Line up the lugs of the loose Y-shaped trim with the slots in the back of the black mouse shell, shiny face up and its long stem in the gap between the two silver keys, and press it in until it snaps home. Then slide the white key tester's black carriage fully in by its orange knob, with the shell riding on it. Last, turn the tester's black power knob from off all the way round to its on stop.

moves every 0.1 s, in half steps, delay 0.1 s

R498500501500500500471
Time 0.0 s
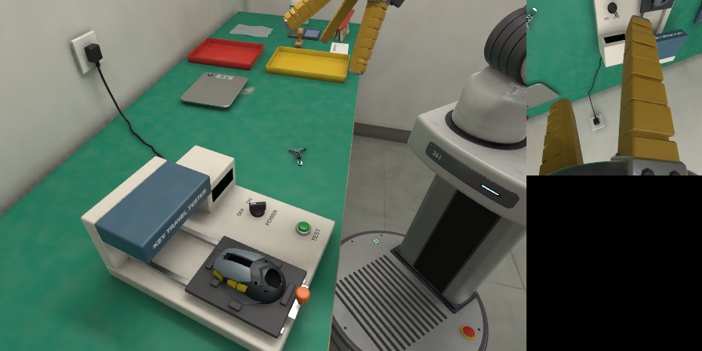C541 R524545377452588493480482404100e611462390

R499506504497504499500
R502516512495512497500
R505532528492526494500
R508550546487542492500
R515566560482554489500
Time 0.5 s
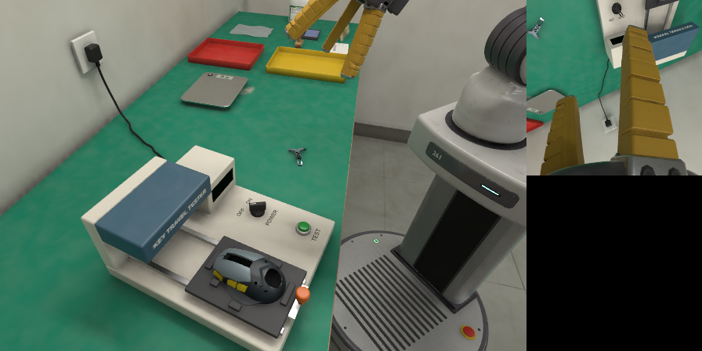C541 R525552382455589496462477410083e608462390

R516574569480564490500
R517578572480568490500
R515580575480570490500
R516580577480570490500
R515580575482570491500
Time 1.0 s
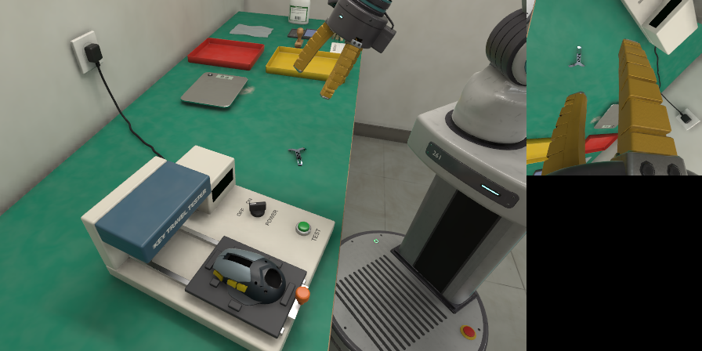C541 R530572400464593504416469455072e594465392

R512584572482568491500
R509588568484566490500
R503586562484560490500
R497584551486552490500
R492582542488546487500
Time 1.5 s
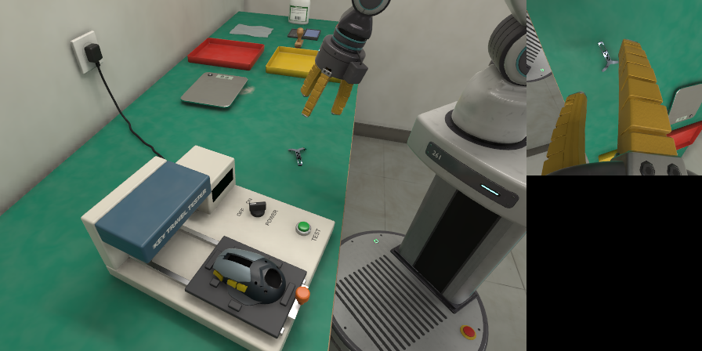C541 R531595415476597507404475512072e571475403

R488582535489540487500
R484578528490534488500
R483572518492526488500
R485554511495518491500
R487536506496512495500
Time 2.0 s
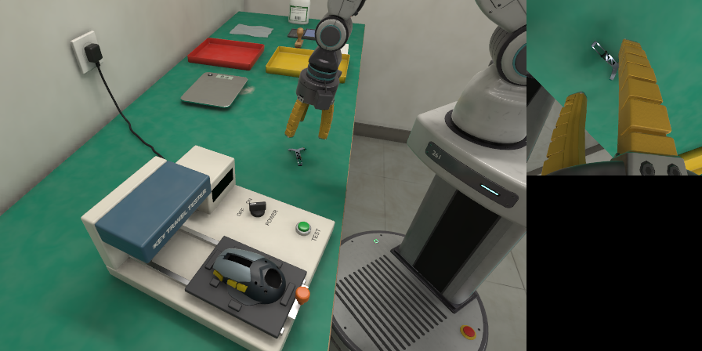C541 R527615421489599504410488541072e554491412

R492518502499506496500
R498508501
hold
hold
R499500498500500500460
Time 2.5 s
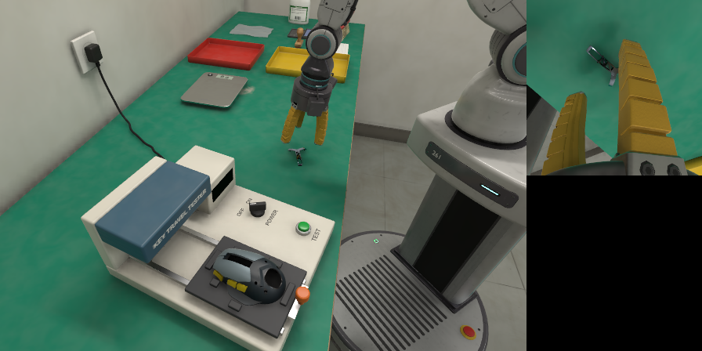C541 R527617422491599503411490544072e552494413

R497512499499500496500
R496526499498500492500
R494540502496498489500
R494544500496498489500
R496538499498500492500
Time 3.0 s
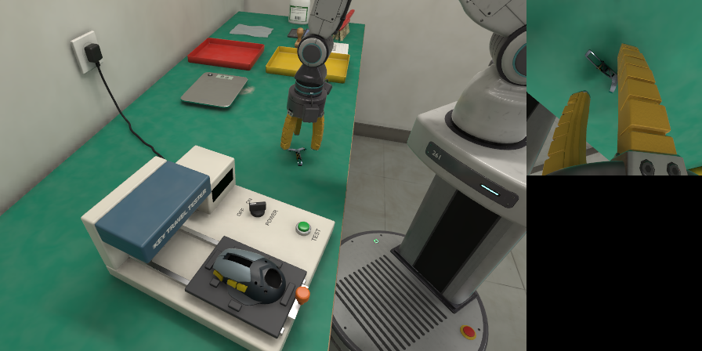C541 R526625422498600501410498543057e547501414

R497528499499500496500
R500522500499500498500
R502518499
R500510500
hold
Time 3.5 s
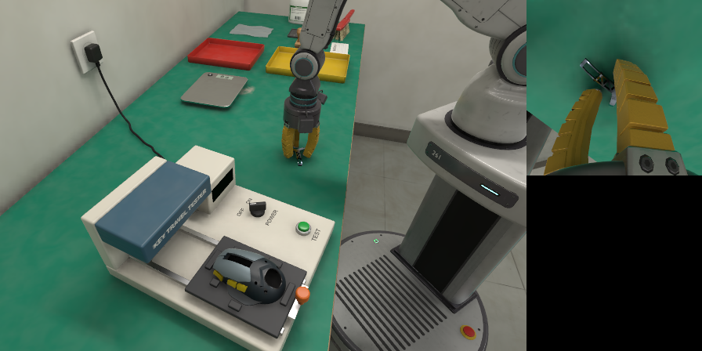C541 R526630422500600500410500543033e544506415

hold
R500500500500500500475
hold
hold
hold
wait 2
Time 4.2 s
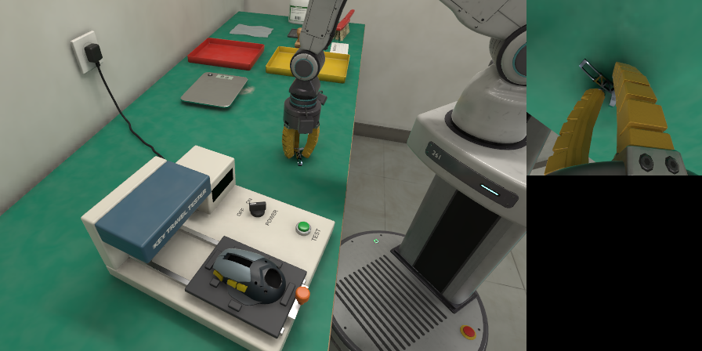C541 R525630422500600500410500543019e544506415

hold
hold
R499498498
R499488498
R499476498501500504496
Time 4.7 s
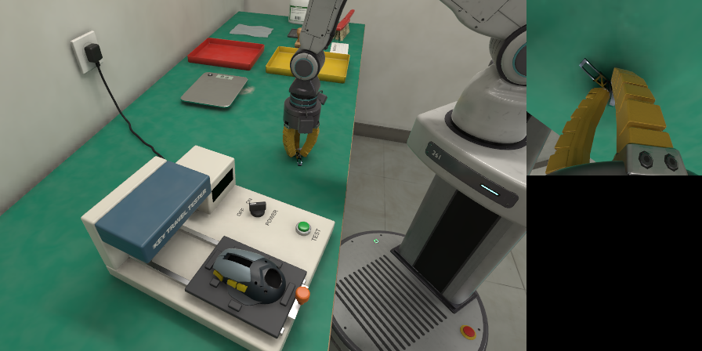C541 R525629422500600500410500543013e545505415

R502462499503500510500
R504452499505500515500
R504458499505500515500
R502472499504500511500
R500488500
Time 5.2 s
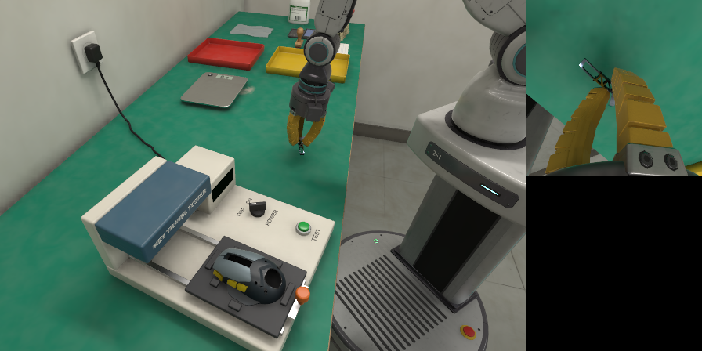C541 R526620422489599504410488543012e551496413

R498496501
hold
hold
R496492487499506503500
R493482473499514504500
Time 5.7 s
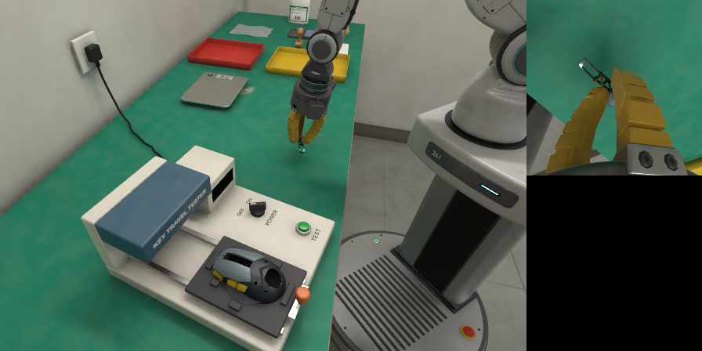C541 R526619421488599504411487544012e551495412

R487464452497526509500
R480452431494536514500
R478444417490542516500
R475442409486544517500
R475444403483546514500
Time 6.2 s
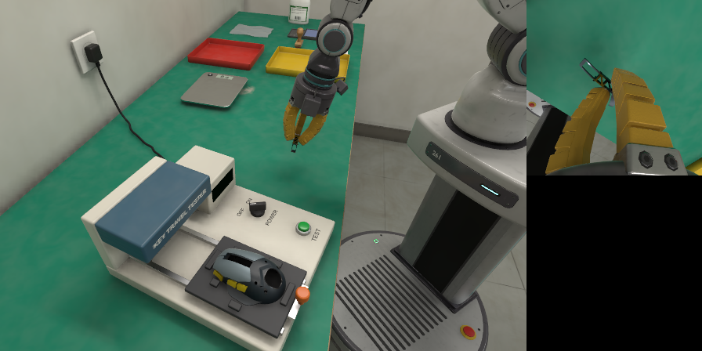C541 R521606404477597503432481571012e558484399

R474452399479548513500
R473462395476552510500
R472470391475554506500
R471480388471556503500
R472488387471556501500
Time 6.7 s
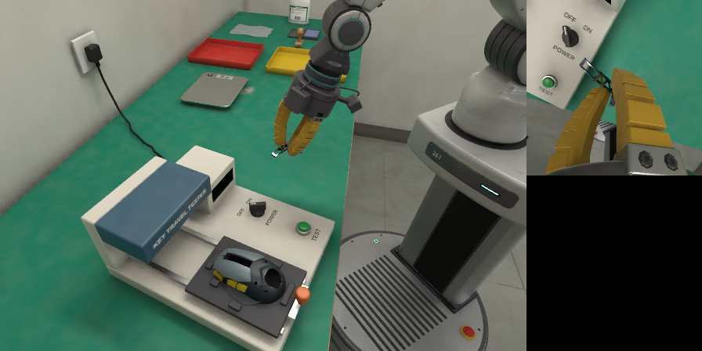C541 R514596378469595496475496597012e563480384

R472492387472558496500
R474494386470560493500
R474498386474562490500
R474500386476564484500
R475502388481566479500
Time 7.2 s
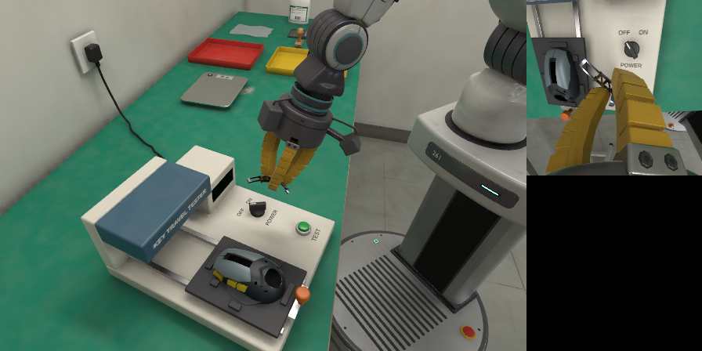C541 R506595350473596490531518593012e561484370

R476506392484566476500
R479510400490564476500
R480512410497558476500
R484524431503546476500
R489534453506532479500
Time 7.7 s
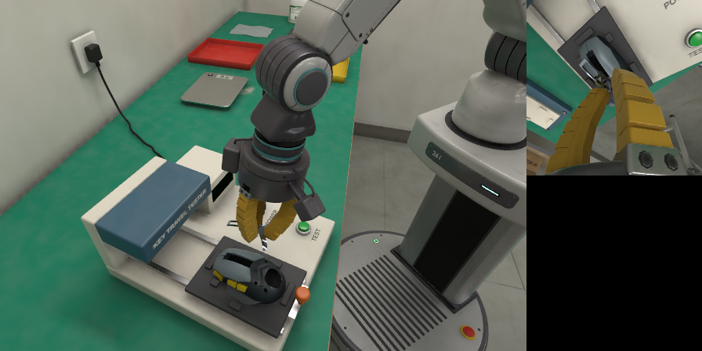C541 R500598325491599495577510563012e553499355

R494532475508520485500
R499524490505510490500
R499512498503504495500
hold
hold
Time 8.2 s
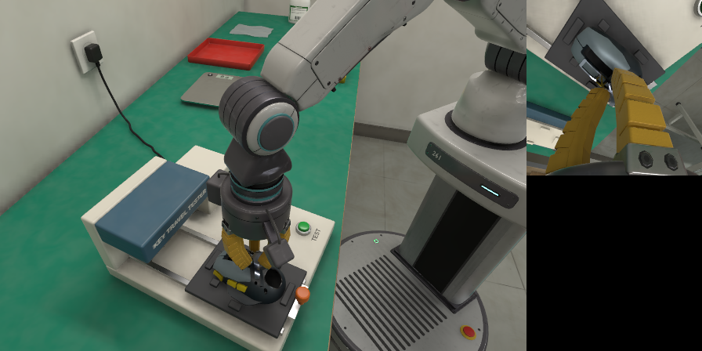C541 R500603321499600500584501555012e549509351

hold
hold
hold
R499498504
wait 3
R499510503
R499518503
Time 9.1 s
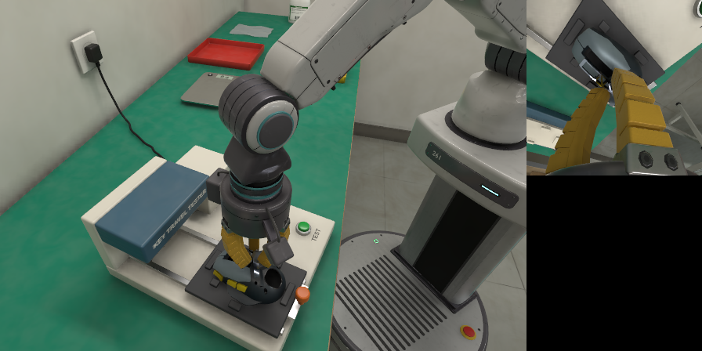C541 R500603322499600499584501555012e549509351

R499520503
R501514502
R501512502
R501510502
hold
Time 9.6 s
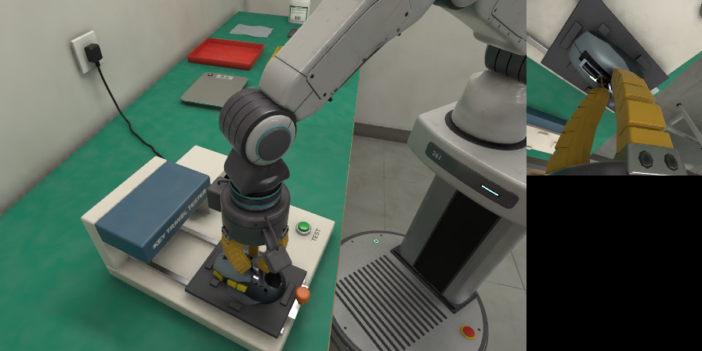C541 R499608322499600500584501555012e548511351

hold
hold
R500498500500500500525
hold
hold
R499500503
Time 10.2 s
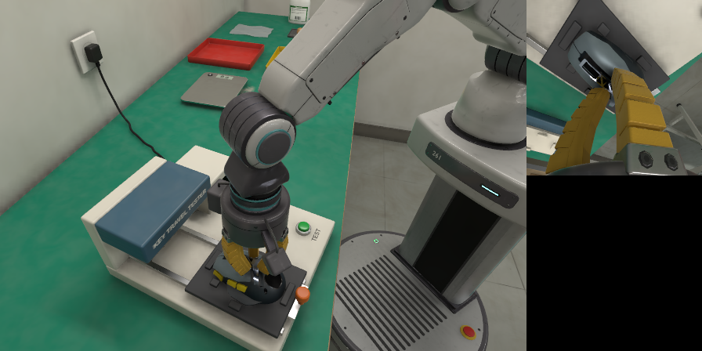C541 R499608322499600500584501555015e548511351

hold
hold
hold
hold
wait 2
R495492504
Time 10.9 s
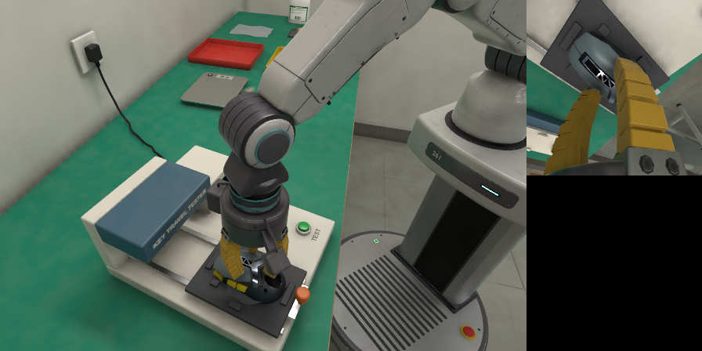C541 R499608322499600500584501555037e548511351

R489484506499500503500
R478482511
R472486517
R468494519
R469502516
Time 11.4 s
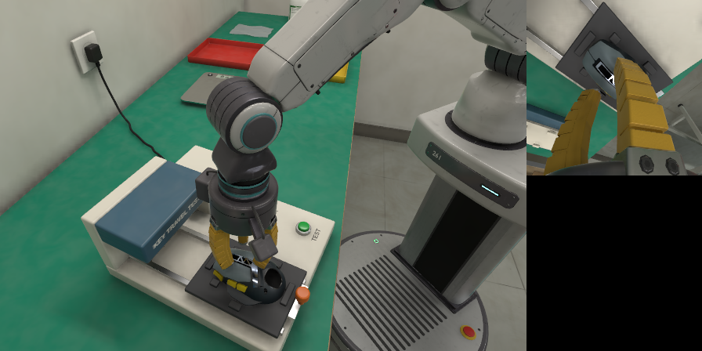C541 R493605325498600499584502555037e546512353

R480508510
R492512507
R499514503
R502516499
R504516499
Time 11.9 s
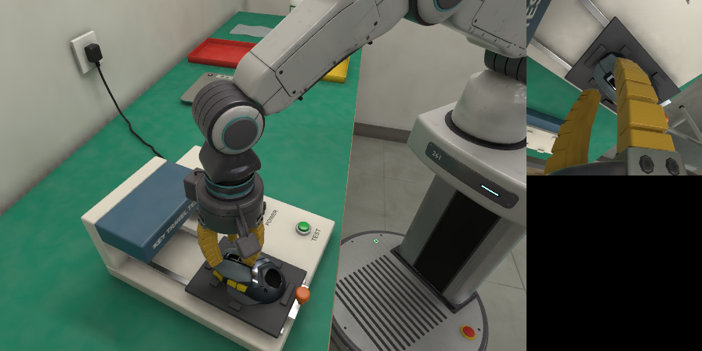C541 R491608326498600499584502555037e544516354

R504520499
R504524499
R502528499
R503530501
R503532501
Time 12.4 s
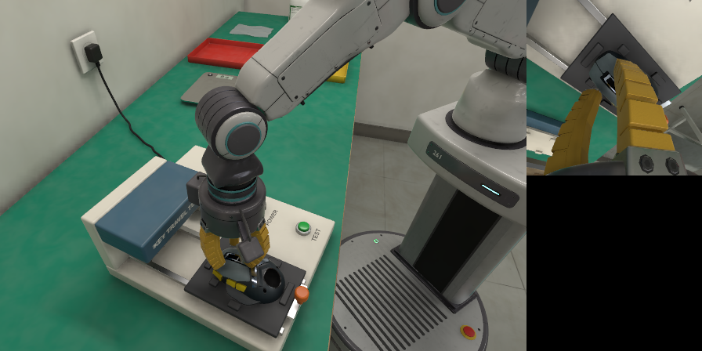C541 R491609326498600499583502555034e544517353

hold
hold
R499514503
R497498503
R499482503
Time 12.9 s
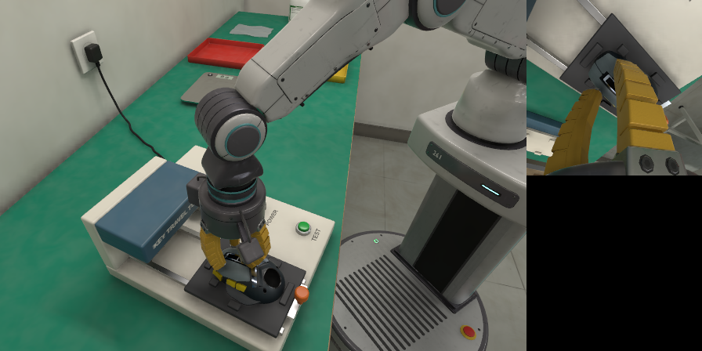C541 R491609326499600499584502555034e544517354

R506468498
R523468486499500503500
R541480478497500503500
R541494478497500503500
R529498486497500503500
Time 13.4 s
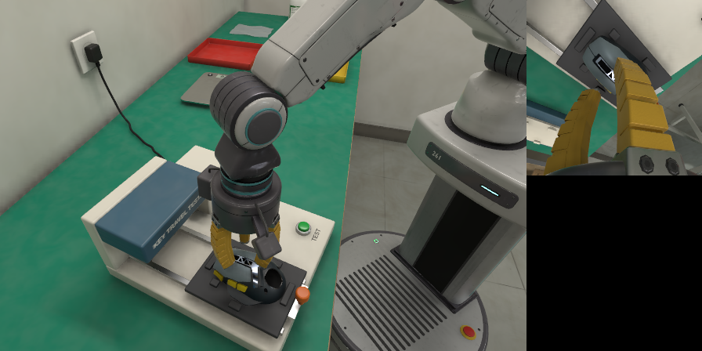C541 R498603322496600498584504555037e549508352

R515500493
hold
hold
hold
R510500497497500503494
R525498492494500508500
